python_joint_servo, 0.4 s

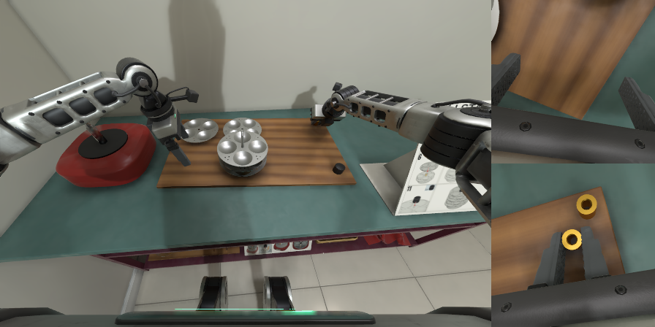R joints 78 29 -97 43 -102 40 25, 707 -307 31, 58 -2 -81, -4 -100 0, 19. L joints 72 46 -71 99 -97 89 -24, 471 181 109, 5 -17 -98, -96 -26 0, 109. Torso joints 365. Base. Head 0 50. Camera 117 0 454, 64 0 -77, 0 -100 0
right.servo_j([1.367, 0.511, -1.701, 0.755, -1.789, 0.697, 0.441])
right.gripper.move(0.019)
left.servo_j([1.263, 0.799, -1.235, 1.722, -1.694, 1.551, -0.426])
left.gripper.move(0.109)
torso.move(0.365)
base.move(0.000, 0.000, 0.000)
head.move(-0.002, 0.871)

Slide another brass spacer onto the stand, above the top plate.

right.servo_j([1.480, 0.644, -1.725, 1.097, -1.874, 0.789, 0.571])
right.gripper.move(0.000)
